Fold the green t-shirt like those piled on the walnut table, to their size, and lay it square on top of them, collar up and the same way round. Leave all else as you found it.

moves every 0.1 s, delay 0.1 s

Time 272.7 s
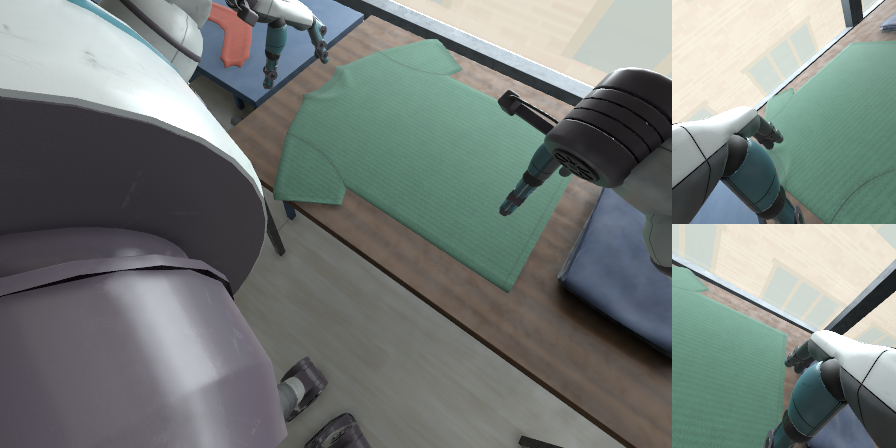C564 R585613325500600500579500561119t521486652i530630654m506630655e634564216 L478617402500600499421499438119t521513652i530370654m506370654e381611321 E552564

hold
E491497
E469490
E436479
E402467
E373457
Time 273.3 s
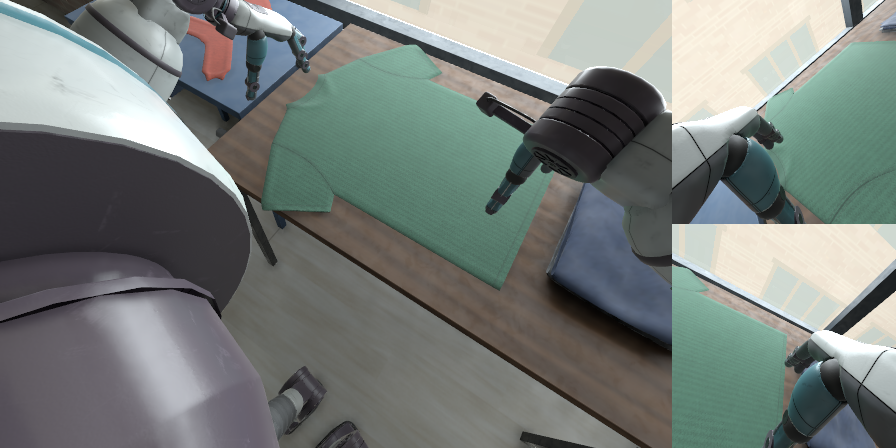C562 R575613332500600500573500569119t521486652i530630654m506630655e636565229 L462618399500600499428499431119t521513652i530370654m506370654e373612308 E546562

E355451
E349449
E358452
E379459
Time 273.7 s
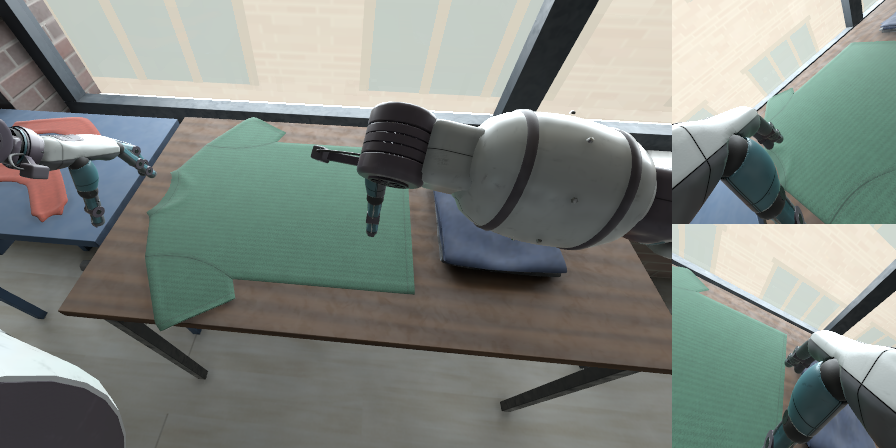C551 R512617354500600500526500597119t521486652i530630654m506630655e618568298 L381621351500600499475499403119t521513652i530370654m506370654e353615228 E515551

E411470
hold
hold
hold
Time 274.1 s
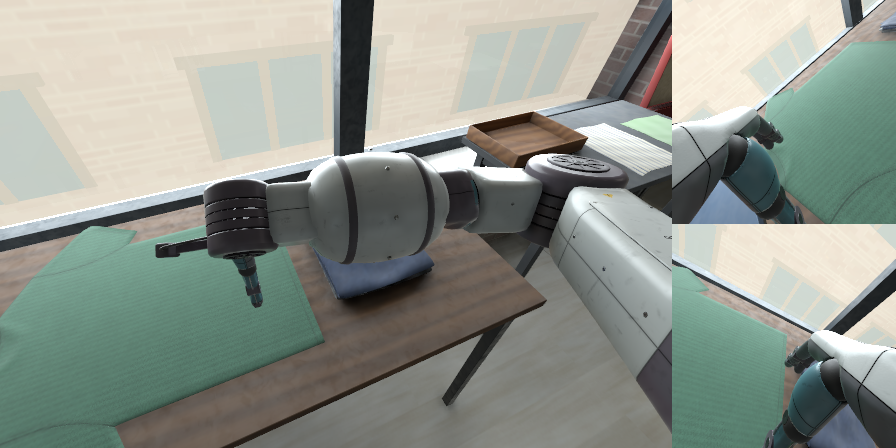C543 R459620346500600500482500598119t521486652i530630654m506630655e579571340 L341624288501600499518499402119t521513652i530370654m506370654e368618164 E490543

hold
hold
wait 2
R501500500 L501500501
R503500502 L502500503 B499501501
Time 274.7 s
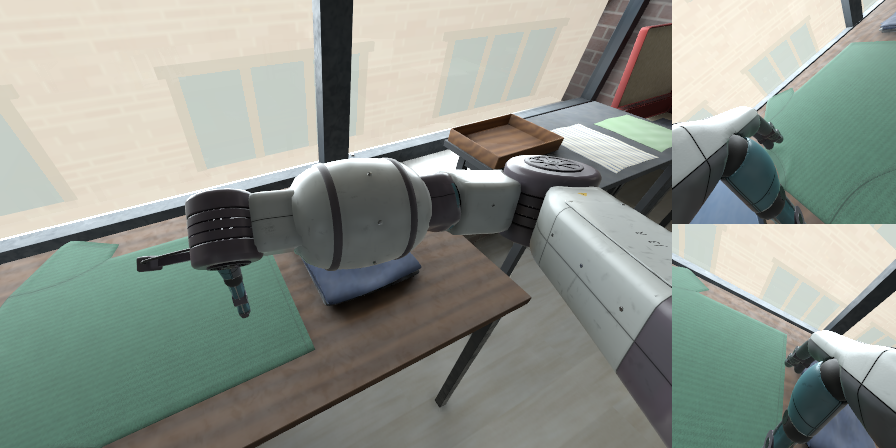C542 R456620345500600500480500598119t521486652i530630654m506630655e575571342 L340624284501600499521499402119t521513652i530370654m506370654e370618160 E488542

R505500503500501500500 L504500506500501500500 B499502503
R508500505 L506500508 B498504505
R511500506500501500500 L508500511500501500500 B497506506
R514500508500502500500 L511500515500502500500 B495508508
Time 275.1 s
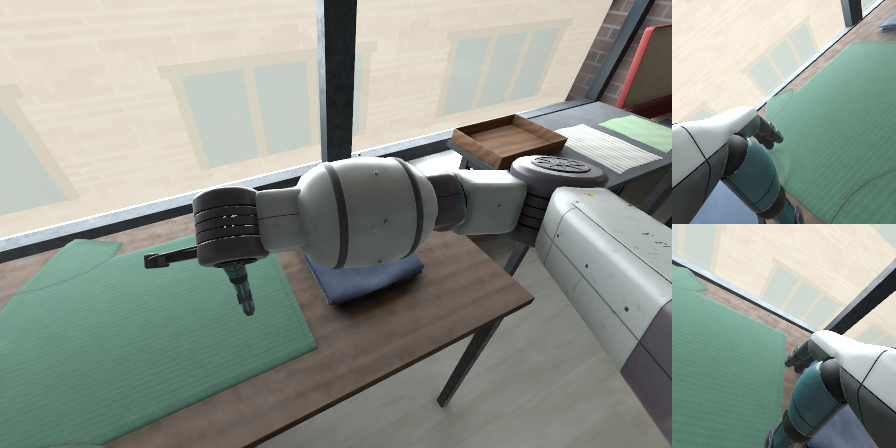C542 R459620346500600500481500598119t521486652i530630654m506630655e578571341 L341624286500600499520499402119t521513652i530370654m506370654e369618162 E488542

R517499509500502500500 L513500518 B495509510
R520499511500502500500e521495496 L515500520500502500500 B494509512
R523500512500502500500e523494495 L518500522500503500500 B494510512
R525500513500503500500e525495494 L520499525501503500500 B493512513
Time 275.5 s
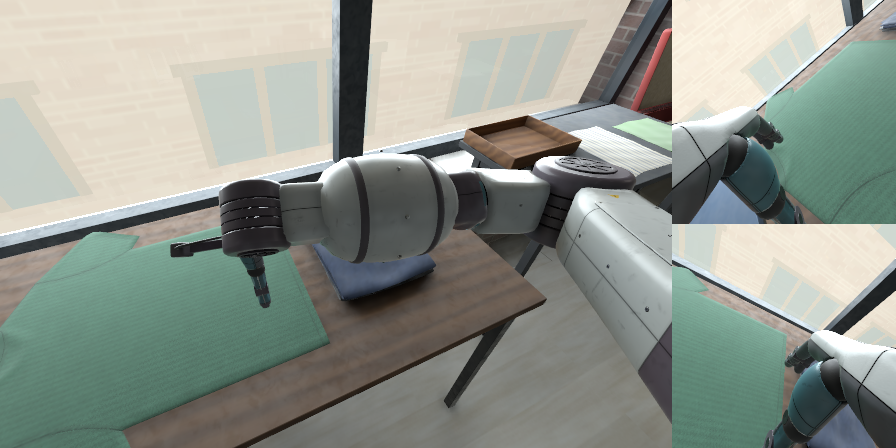C542 R466620351499600500483500599119t521486652i530630654m506630655e586571340 L347624294500600499517499401119t521513652i530370654m506370654e366616168 E488542

R527500513500503500500e526497492 L521500526501503500500 B492513515
R528500514500503500500e528497491 L522500527500503499500 B491514516
R530500514500504500500e529496490 L523500527500503499500 B491514517
R532500515500504500500e529496489 L525499529501503500500 B492515517
